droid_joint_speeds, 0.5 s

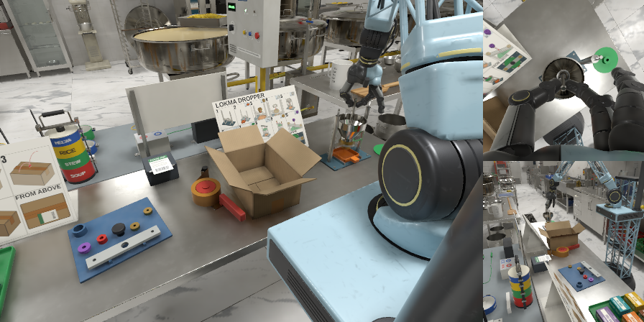R joints 24 30 -20 111 24 24 69, 599 -445 1064, 25 -21 -95, -63 -77 0, 4, tips 0 -15 175, 30 95 176, 0 12 178, -30 94 177. Torso joints 588. Camera -86 406 1470, 74 -37 -56, -46 -89 -3

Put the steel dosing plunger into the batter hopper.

[0.01, 0.02, 0.01, 0.00, 0.01, -0.02, -0.01, 0.95, 0.000, -0.025, 0.010, 0.000, 0.000, 0.000, 0.000, 0.034, 0.014, 0.000, 0.000, 0.000, 0.000]
